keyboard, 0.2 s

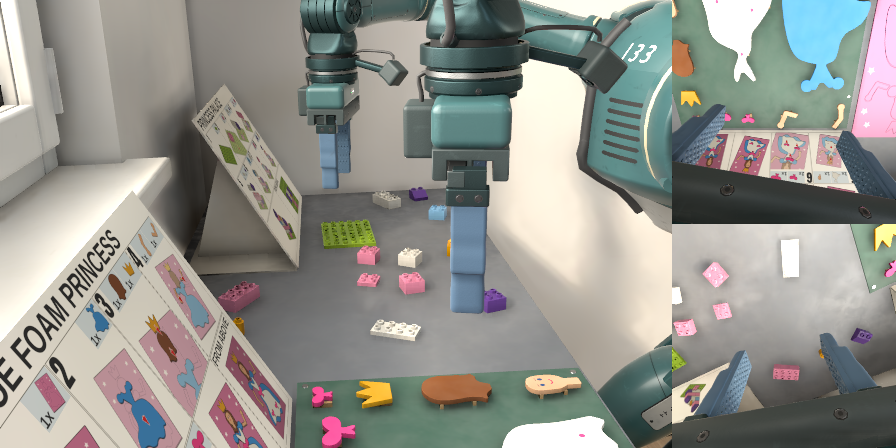R -9 241 923, 0 100 0, -21 0 -98, 69. L 88 192 474, 0 100 0, -20 0 -98, 110. Base. Camera 461, -1 32 95, 100 4 0

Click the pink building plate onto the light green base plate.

R> d10 f35 w28 e1 x36
